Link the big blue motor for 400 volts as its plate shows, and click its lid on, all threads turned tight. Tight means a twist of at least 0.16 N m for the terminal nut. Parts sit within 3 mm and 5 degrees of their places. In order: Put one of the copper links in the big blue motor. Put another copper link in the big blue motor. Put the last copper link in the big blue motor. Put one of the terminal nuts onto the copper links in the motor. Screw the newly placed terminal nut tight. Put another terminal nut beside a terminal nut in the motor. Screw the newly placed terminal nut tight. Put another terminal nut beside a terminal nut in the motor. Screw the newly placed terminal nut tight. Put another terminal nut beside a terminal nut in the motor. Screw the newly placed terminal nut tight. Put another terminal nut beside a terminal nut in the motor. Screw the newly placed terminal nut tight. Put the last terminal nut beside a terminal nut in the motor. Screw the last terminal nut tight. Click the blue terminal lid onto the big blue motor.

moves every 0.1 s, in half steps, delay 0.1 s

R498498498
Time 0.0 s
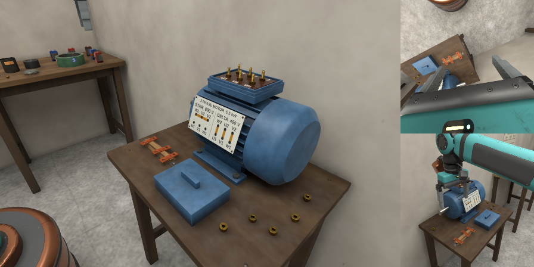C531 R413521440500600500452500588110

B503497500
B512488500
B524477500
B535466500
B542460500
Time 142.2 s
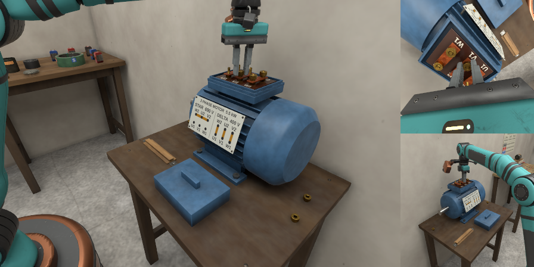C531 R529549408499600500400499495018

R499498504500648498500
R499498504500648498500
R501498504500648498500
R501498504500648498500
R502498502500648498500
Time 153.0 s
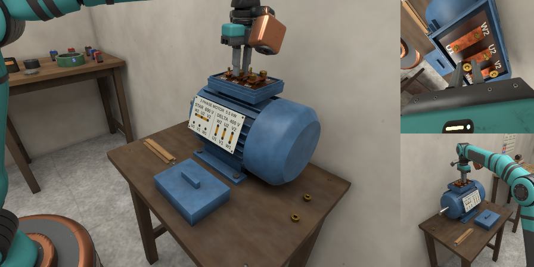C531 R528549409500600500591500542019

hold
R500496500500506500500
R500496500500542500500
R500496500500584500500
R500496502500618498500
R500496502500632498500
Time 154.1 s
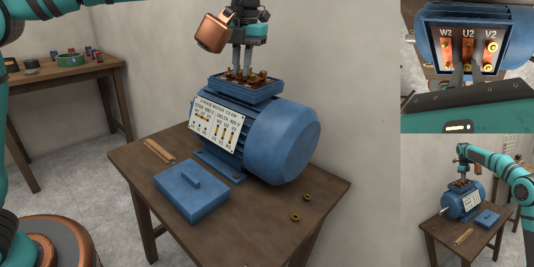C531 R529549409500600500580500440019

hold
hold
R498498500500502500500
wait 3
R498498500500500500513
hold
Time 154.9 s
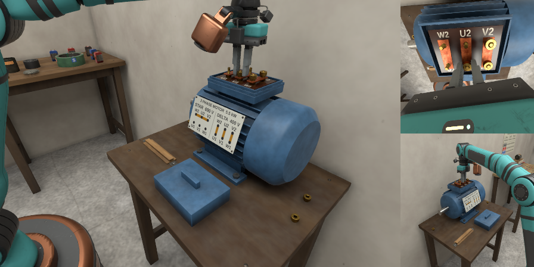C531 R529549409500600500576500436019

hold
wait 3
R496496501500460500496
R496496501500418500500
R496496501500382500500
R498496500500370500500
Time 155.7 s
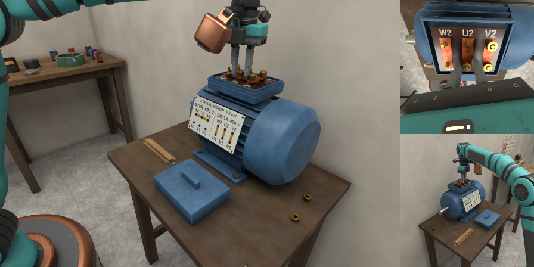C531 R529549409500600500586500448028

R498496500500366500500
R498496500500372498500
R498498500500406498500
hold
hold
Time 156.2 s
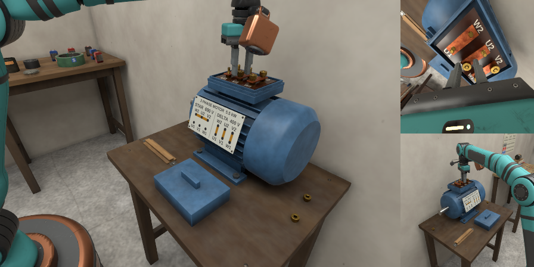C531 R529549409500600500595500532028

R498498500500496500500
R496496501
R496496501500500500472
hold
hold
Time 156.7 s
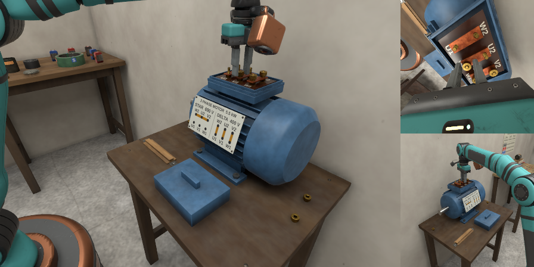C531 R529549409500600500592500540019

hold
R500498500500506500500
R500498500500542500500
R500498500500582500500
R498498502500616500500
R498498502500630500500
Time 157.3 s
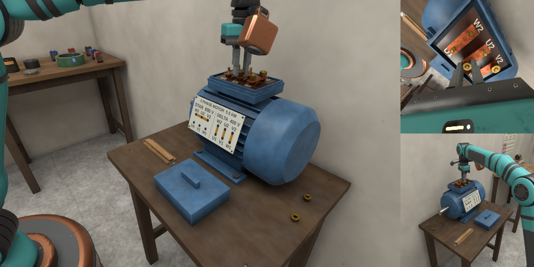C531 R529549409500600500599500517019

R498498502500636500500
R498496500500630500500
R498496500500594500500
R498496500500554500500
hold
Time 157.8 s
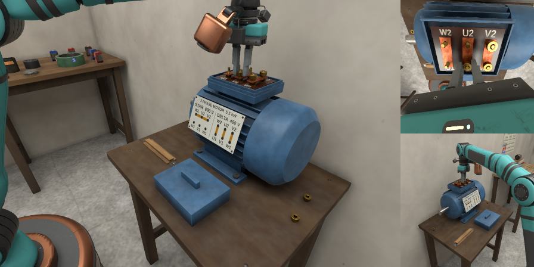C531 R529549409500600500579500439019

hold
hold
hold
R496496499500502500513
hold
hold
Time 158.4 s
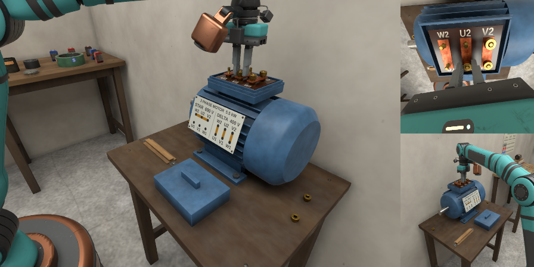C531 R529549409500600500576500435030

R498498502
hold
hold
hold
R498478500
R491460502500498500500
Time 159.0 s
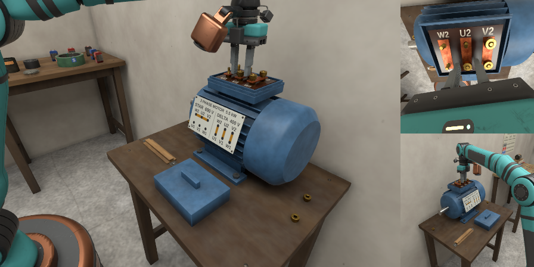C531 R529549409500600500576500435032

R467448517500490500500
R436452537498480502500
R399472557493458505500
R375496572486434507500
R363514578482412508500
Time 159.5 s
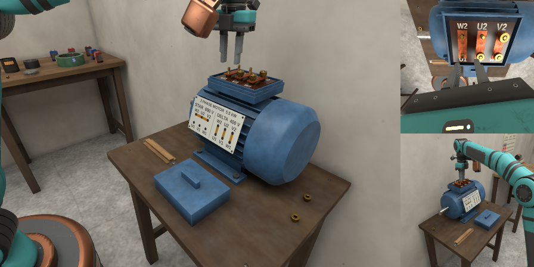C531 R519541415499600498584500446032

R363526582478396507500
R373534582475388502500
R383542582473384500500
R399554582474382496500
R412562581475380492500
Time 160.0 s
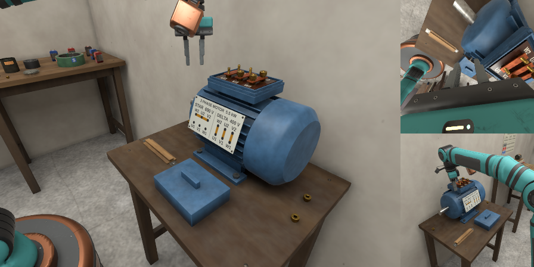C531 R494548431504598482599499515032

R428574582478380489500
R442584585479380483500
R458598587482380480500
R471608590487380477500
R486620589491382475500
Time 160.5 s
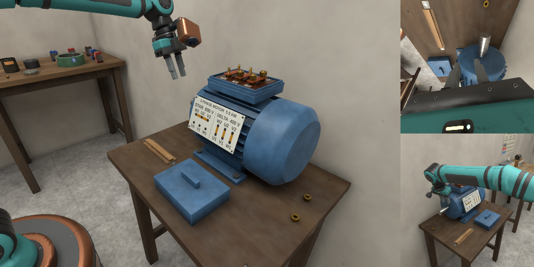C531 R481564448530593480556500583032

R498628590495384476500
R511636589499392477500
R522642585503402478500
R526640574506424483500
R525632561505448487500
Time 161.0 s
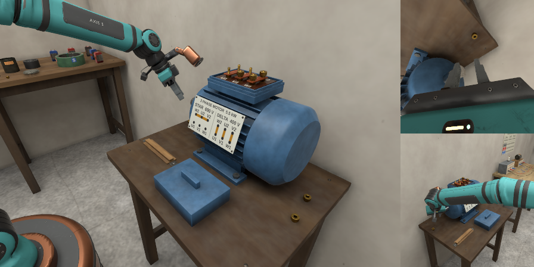C531 R482591466550586508483501599032

R520610539506472493500
R512586521
R505550505
R502522500
hold
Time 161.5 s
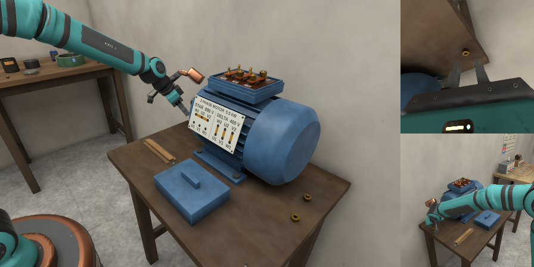C531 R485610473551584518466500594032

R500500498500500500500
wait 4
R501498496
hold
hold
hold
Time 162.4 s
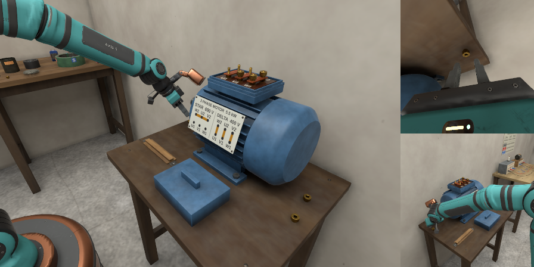C531 R485610473551584518466500594032

R498496498
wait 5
R506512501
R512528503
R518544504
R518550504
R514544503
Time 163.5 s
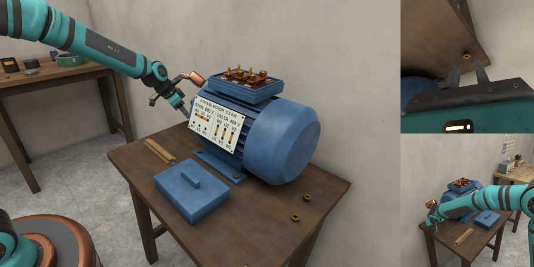C531 R486614473551584518466500594032

R508534502
R504522501
hold
hold
hold
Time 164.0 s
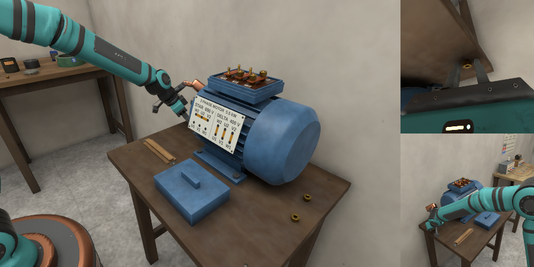C531 R488621474551584518466500594032

R498496498500500500468
hold
hold
hold
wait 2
R494478509
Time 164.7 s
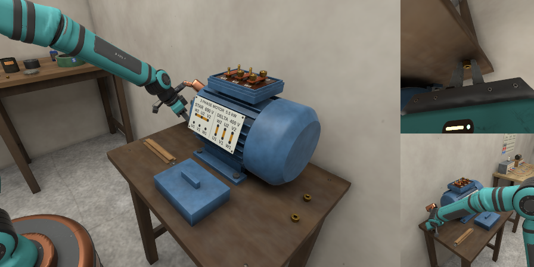C531 R488621474551584518466500594019

R490456518
R485418529
R485390529
R503368507502502500500
R523356479
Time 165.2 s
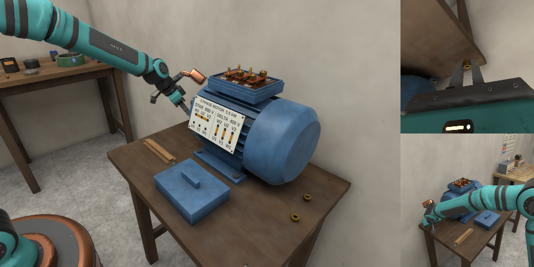C531 R486609478551584518466500594019

R542352452502504500500
R551352440500504500500
R551354436500506500500
R554354434498506498500
R554354434500506498500
